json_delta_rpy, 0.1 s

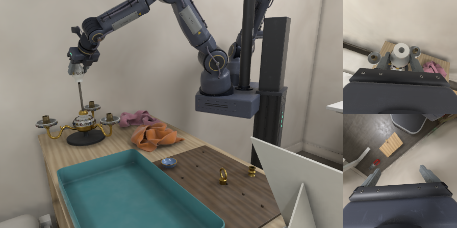R 43 -439 346, 0 0 -100, 87 50 0, 110. L 517 562 311, 71 -12 -70, -17 -99 0, 54. Base. Camera -373 1233 430, 51 -81 -29, -85 -53 -2

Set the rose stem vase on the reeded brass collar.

{"left": {"position": {"x": -0.1, "y": -0.1, "z": -9.9}, "grip": 0.40}}
